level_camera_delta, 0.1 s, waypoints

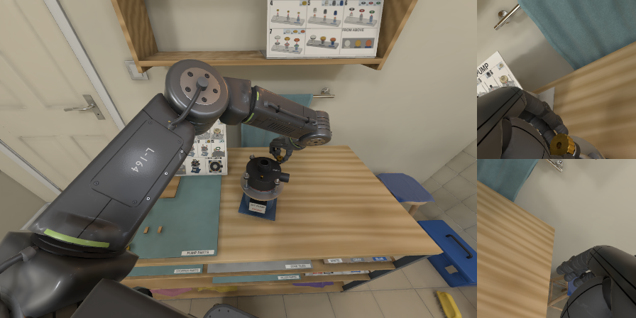R 476 230 146, 0 100 0, 31 0 95, 81, tips 13 -10 103, 18 89 104, 3 90 105, -11 90 102, -24 88 86. L 152 385 433, 0 100 0, 49 0 -87, 17, tips 12 -25 104, 19 -54 105, 5 -54 104, -8 -34 53, -18 -33 48. Base. Head 18 42. Camera 612, 0 67 74, 100 0 0

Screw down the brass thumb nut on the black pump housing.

R500500500500500500500 L499499502499545500485t504469486i498517494m500514494r500500498l501499498 B500500500 E499501
